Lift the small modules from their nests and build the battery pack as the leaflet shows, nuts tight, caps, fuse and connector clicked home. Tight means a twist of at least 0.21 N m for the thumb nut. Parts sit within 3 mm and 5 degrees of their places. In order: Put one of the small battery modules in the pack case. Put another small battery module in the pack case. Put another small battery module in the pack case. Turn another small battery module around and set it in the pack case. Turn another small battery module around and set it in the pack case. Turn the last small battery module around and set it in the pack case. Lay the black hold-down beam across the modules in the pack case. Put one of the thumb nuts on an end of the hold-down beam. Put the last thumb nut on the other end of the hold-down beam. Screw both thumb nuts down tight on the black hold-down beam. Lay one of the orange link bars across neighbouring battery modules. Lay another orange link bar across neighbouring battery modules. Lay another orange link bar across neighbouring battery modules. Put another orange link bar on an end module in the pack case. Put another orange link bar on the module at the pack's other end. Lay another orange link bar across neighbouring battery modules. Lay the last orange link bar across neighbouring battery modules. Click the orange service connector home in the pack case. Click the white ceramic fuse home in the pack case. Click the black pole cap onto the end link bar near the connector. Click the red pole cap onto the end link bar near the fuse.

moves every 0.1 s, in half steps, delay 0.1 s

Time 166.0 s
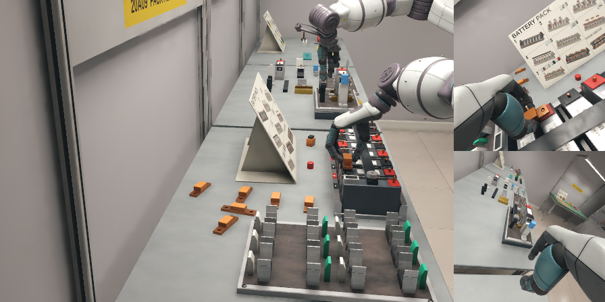C521 R597605747499600500554501584025t521526653i522589654m508554593e686540766 L587635602501600500599499485020t522462653i533422654m509422654e644562488

L500510500
L500510500
Le500496500
L500500500
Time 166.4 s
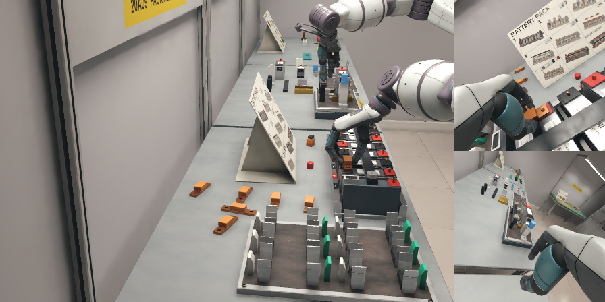C521 R597605747499600500554501584025t521526653i522589654m508554593e686540766 L587637602501600500599499485020t521462653i533422654m509422654e644562488

hold
hold
hold
hold
hold
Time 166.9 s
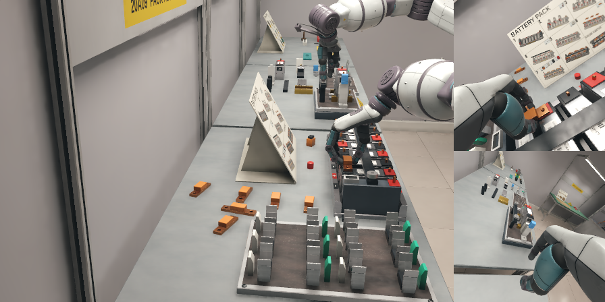C521 R597605747499600500554501584025t521526653i522589654m508554593e686540766 L587637602501600500599499485020t521462653i533422654m509422654e644562488

L500500500t500487496i500506498e500508498
L500498500t500494499i500503499m500503499
Lt500501500i499500500m500499500
L500492500i500499500
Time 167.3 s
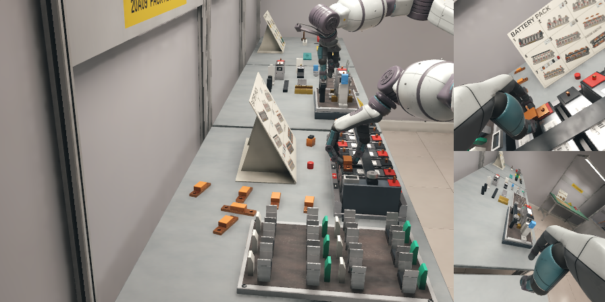C521 R597605747499600500554501584025t521526653i522589654m508554593e686540766 L587636602501600500599499485022t521463653i533421654m509421654e644563488

L500472500i500499500m500499500
L498452498m500501500
L488448497t500500499i500499500m500499500
L469456492t500505500i500495500m500495500e506476498
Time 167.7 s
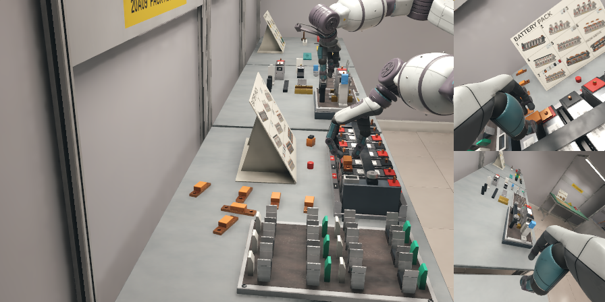C521 R597605747499600500554501584025t521526653i522589654m508554593e686540766 L586629602501600500599499485023t521464653i533420654m509421654e645560487

L435478485t500509500i500492500m500491500e498490504
L404502475500502500500t500509500i500491500m500491500e494504504
L385528471t500506500e485518513
L379540469e481522516
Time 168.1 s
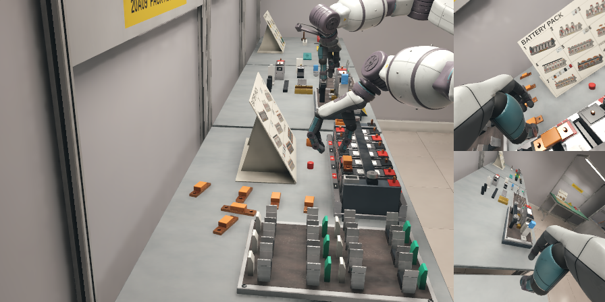C521 R597605747499600500554501584025t521526653i522589654m508554593e686540766 L568627598501600500599499484042t521473653i533410654m509411654e643560489

L381552469e476530522
L385556471e474528526
L394568474500502502500e470534528
Re498502500 L404568475e472534530
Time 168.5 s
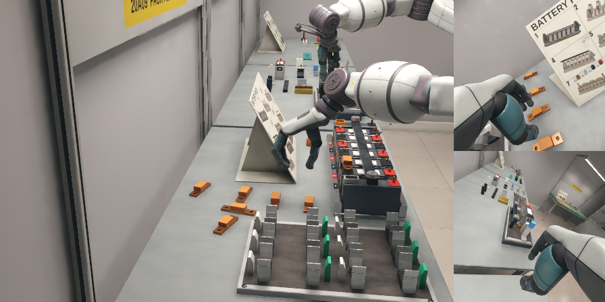C521 R597605747499600500554500584025t521526653i522589654m508554593e686540766 L544639591502600500599498483044t521474653i533410654m509410654e638566495

L432564481
L461550489
L486532497
hold
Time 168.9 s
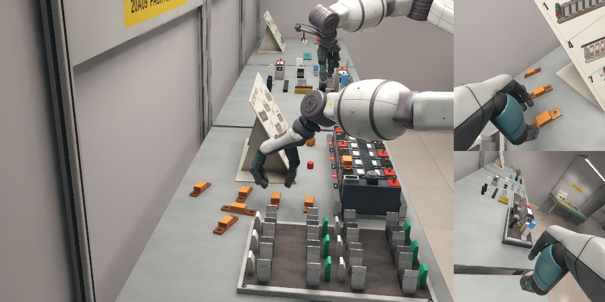C521 R597605747499600500554500584025t521526653i522589654m508554593e686541766 L534650589502600500599498483044t521474653i533410654m509410654e634571499

L500500500
hold
L500504502t500498500i500501500m500501500
L503514512t500499500i500499500m500500501
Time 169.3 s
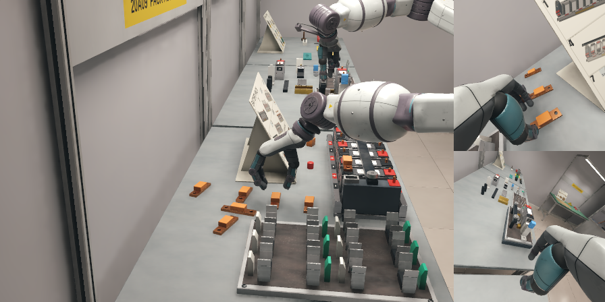C521 R597605747499600500554501584025t521526653i522589654m508554593e686541766 L534650589501600500599499483044t521474653i533410654m509410654e634571499

L504526520498500502500t501495500i500502500m500502500
L504536524t500500501i500501500m500501500
L504542522t500501500i500499500e489510517
L503542512t500495499i500503500m500504499
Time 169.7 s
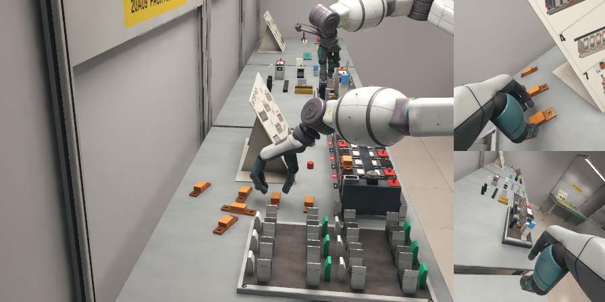C521 R597605747499600500554501584025t521526653i522589654m508554593e686540766 L535657593500600499599500483041t521472653i533410654m509411654e632574502

L500536504t500499500i500501500m500501500
L502528498t500497500i500504500m500504500
L500510498t500498500i500504500m500504500
Lt500497500m500505500
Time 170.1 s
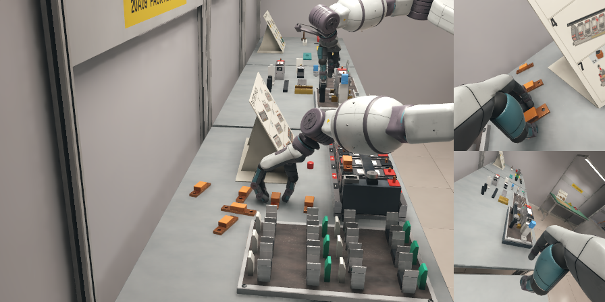C521 R597605747499600500554501584025t521526653i522589654m508554593e686540766 L535662593500600499599500483034t522469653i533414654m509416654e631576503

Lt500497500i500504500m500504500
Lt500497500i500504500m500504500
Lt500497500i500504500m500504500
Lt500497500i500504500m500504500
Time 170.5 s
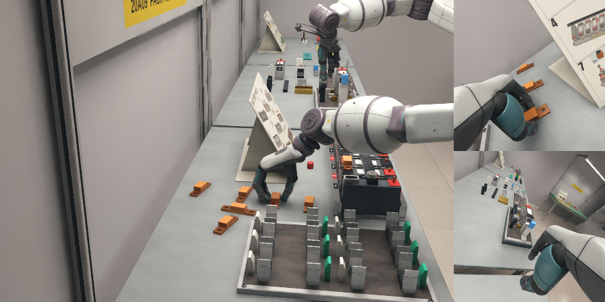C521 R597605747499600500554501584025t521526653i522589654m508554593e686540766 L535662593500600499599500483025t522465653i533419654m509421654e631576503

Lt500497500i500504500m500501500
Lt500502500i500504500m500499500
Lt500498500i500501500m500502500
Lt500491498i500503499m500505498
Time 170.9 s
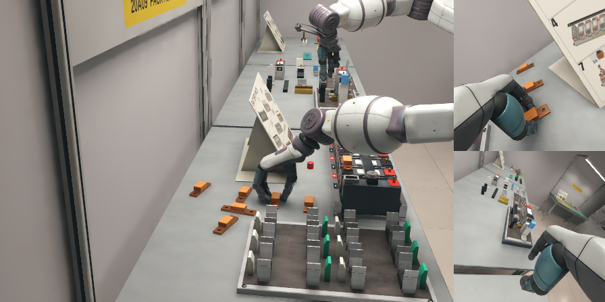C521 R597605747499600500554501584025t521526653i522589654m508554593e686540766 L535662593500600499599500483023t522465653i533422655m509422655e631576503

Lt501485496i499505498m500507497
Lt501484496i499506498m500507497
Lt501484496i499507498m499508497
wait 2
L500484502
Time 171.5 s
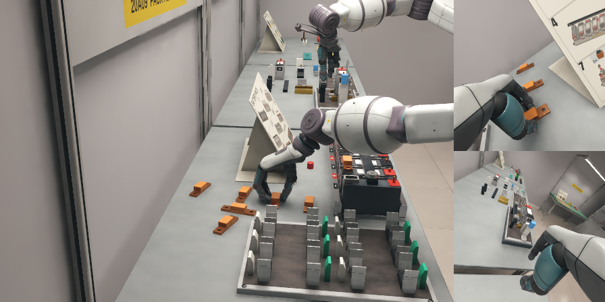C521 R597605747499600500554501584025t521526653i522589654m508554593e686540766 L535662593500600499599500483020t522463653i533422654m509423654e631576503

L506464506
L526438520
L549424536e504460498
L568420553500498500500e502456502
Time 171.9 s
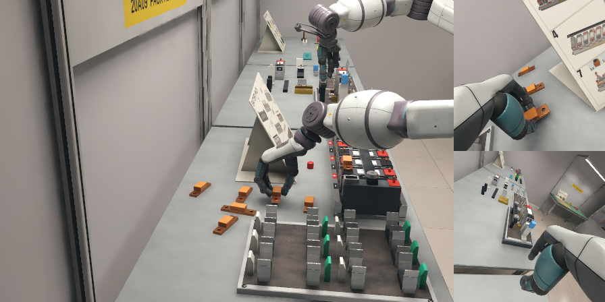C521 R596605747499600500554500584025t521526653i522589654m508554593e686540766 L538654596500600499599500483020t522463653i533422654m509423654e633571501

L581424564e500456506
L590434571e495464512
L592438575e492464523
L594450575498498498500e488464529
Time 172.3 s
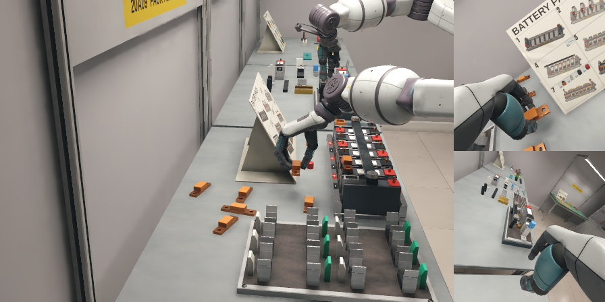C521 R597605747499600500554501584025t521526653i522589654m508554593e686540766 L555639610499600499599501484020t522463653i533422654m509423654e632564503

Re500498498 L596452577e485464537
L600460578e481470544
L599462581500498498500e480464550
L596484575e476476556
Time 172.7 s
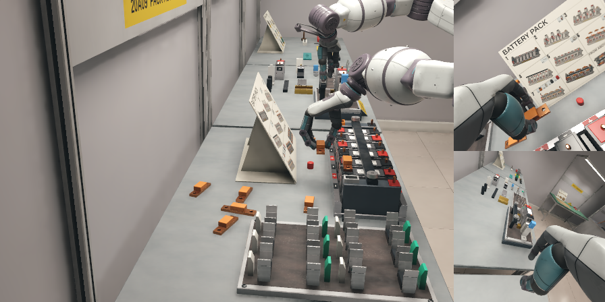C521 R597605747499600500554501584025t521526653i522589654m508554593e686540766 L575629625499600499599501486020t522463653i533422654m509423654e629557512

L586500568e476486556
L560518547500500498500e479502546
L532528528e486508527
L511520509
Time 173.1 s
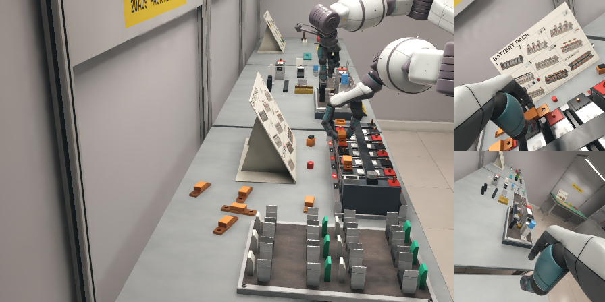C521 R597605747499600500554501584025t521526653i522589654m508554593e686539766 L591630638499600499599501487020t522463653i533422654m509423654e625556521

L504508502
hold
hold
hold
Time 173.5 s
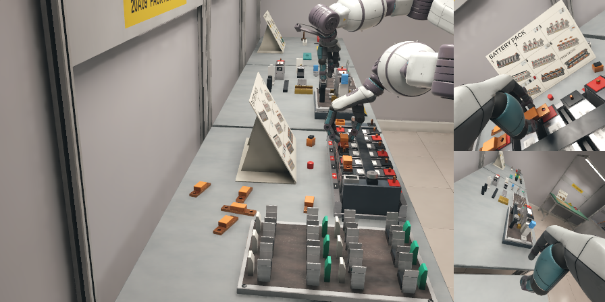C521 R597605747499600500554501584025t521526653i522589654m508554593e686540766 L591632638500600499599500486020t522463653i533422654m509423654e624556521

L500502502
L502504502500502498500
L502508502
L500508500
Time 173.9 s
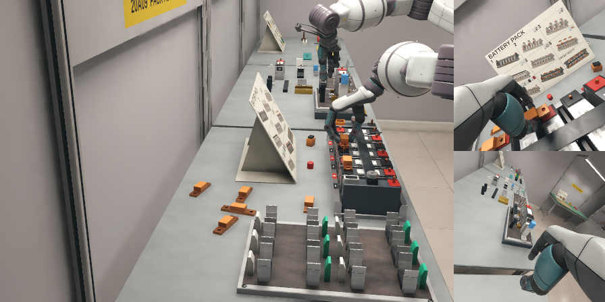C521 R597605747499600500554501584025t521526653i522589654m508554593e686540766 L592633639501600499599499486020t522463653i533422654m509423654e624557521

L500510500
L500510500
L500512500
L500510500
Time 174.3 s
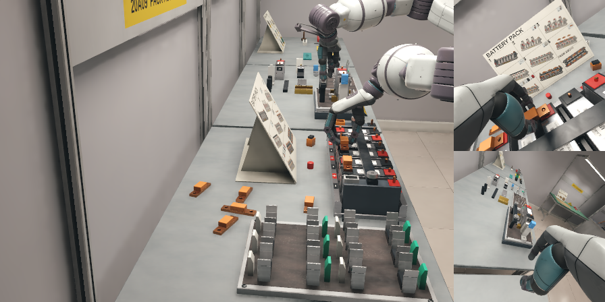C521 R597605747499600500554501584025t521526653i522589654m508554593e686540766 L592635639501600499599499486020t522463653i533422654m509423654e624558522

L500510500
L502508500
L502506500
hold
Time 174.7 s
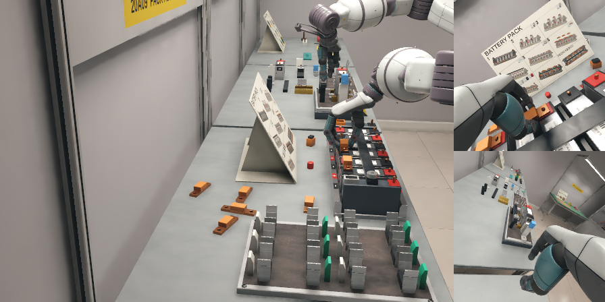C521 R597605747499600500554501584025t521526653i522589654m508554593e686540766 L592637639500600499599499486020t522463653i533422654m509423654e624559522

hold
Lt500492498i499504499m500504499
L500502500t501500500i500500501m500501500
Lt500501500i500499500m500499500
L500496500
L502476502t500501500i500499500m500499500e504480498
L498454500t500499500i500501500m500501500e508470493
L485450493500502502500t500502500i500497500m500497500e511474485
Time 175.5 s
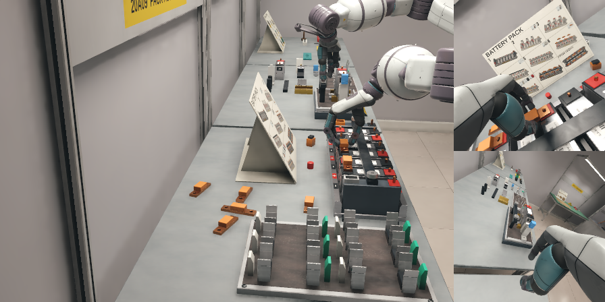C521 R597605747499600500554501584025t521526653i522589654m508554593e686540766 L591632639500600499599499485024t522465653i533421655m509421654e624556521

L464462481t500506500i500493500m500493500e512488477
L427474466500504500500t500510500i500490500m500489500e515496467
L396484450500506498500t500507500e517506461
L377490441500508500500i500496500e517512459
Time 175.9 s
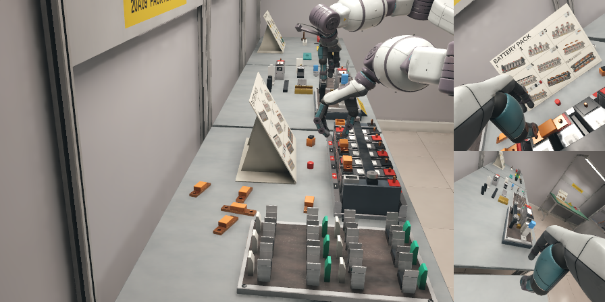C521 R597605747499600500554501584025t521526653i522589654m508554593e686540766 L578626632500600498598499483042t522473653i533412655m509411654e627555515

L373496438502508500500e513518465
L371502438502508502500e508520475
L371508438500508502500e503522486
L371518438500508502500e496526498
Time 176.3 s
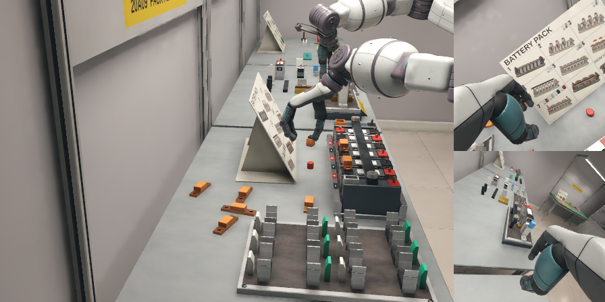C521 R597605747499600500554501584025t521526653i522589654m508554593e686540766 L551626619501600499597499476044t522474653i533410655m509410655e629559511

L371526438500508502500e490530507
L373534440500508502500e487532513
Re500498500 L379544441502508502500e483540519
L391566446502506502500e480554526
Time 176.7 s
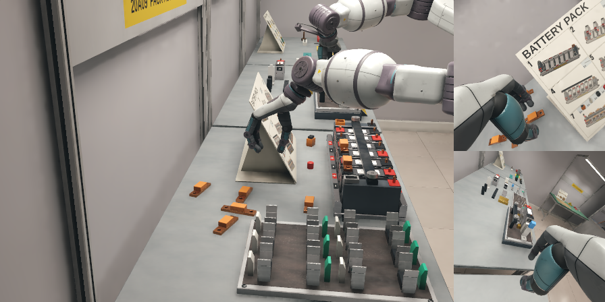C521 R597605747499600500554501584025t521526653i522589654m508554593e686540766 L525632606502600499596498470044t522474653i533410655m509410655e626565514

L406582457500504504500e478556532
L440584473500504504500e486546523
L471566488e491538513
L492536497e496520504
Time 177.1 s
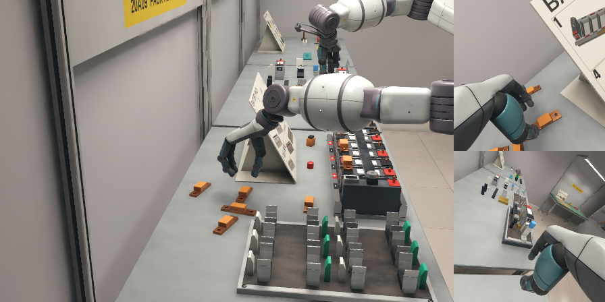C521 R596605747499600500554501584025t521526653i522589654m508554593e686540766 L511647600501600499595499468044t522474653i533410655m509410655e623575519

L500516498
hold
hold
hold
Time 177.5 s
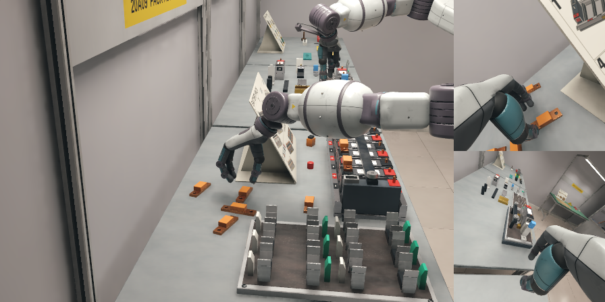C521 R597605747499600500554501584025t521526653i522589654m508554593e686540766 L511649600500600499595500468044t522474653i533410655m509410655e623576519

hold
L505514512t500499500i500501500
L508528521t500495499i500503499m500502499
L508540523498500498500t500498500i500502500m500501500
